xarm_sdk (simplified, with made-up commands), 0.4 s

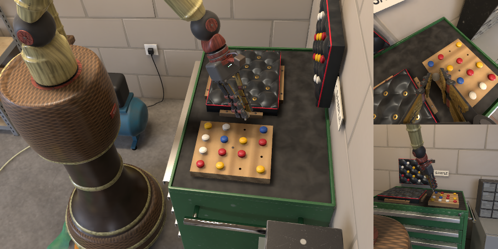R 708 -116 74, 41 -28 -87, -56 -83 0, 22. Camera 769 -910 899, -20 64 -74, 98 18 -11
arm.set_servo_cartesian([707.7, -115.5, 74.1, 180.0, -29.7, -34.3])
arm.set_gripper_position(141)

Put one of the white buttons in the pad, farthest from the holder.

arm.set_servo_cartesian([712.8, -23.7, 86.1, 180.0, -29.8, -27.4])
arm.set_gripper_position(0)
